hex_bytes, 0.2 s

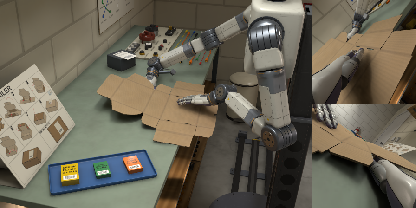R -29 913 1731, -13 88 -45, -25 -47 -85, 29, tips 55 104 74, 26 143 97, 5 153 102, -18 145 97, -40 123 85. L 202 893 1577, -17 97 15, 72 23 -65, 30, tips 55 -104 74, 27 -144 96, 4 -154 102, -17 -145 97, -40 -123 85. Base. Camera 1704, 1 47 88, 100 -1 0

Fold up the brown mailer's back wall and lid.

8768B47397FD85F751B1E8008008008008008008008008008008008008008008007F984D885800800800B488008008008008008008037E97E2800800800800800800800800800
